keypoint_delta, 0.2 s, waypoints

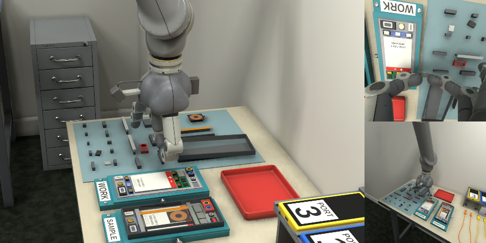R -29 544 991, -2 100 5, -29 -5 95, 9, tips 0 -18 158, 30 115 164, 0 14 160, -30 116 164. Base. Camera 590, 1 44 90, 100 -1 0

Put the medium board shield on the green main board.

R527502465497500508503501492t500502499i500500500m500498499r500500500 B500500500
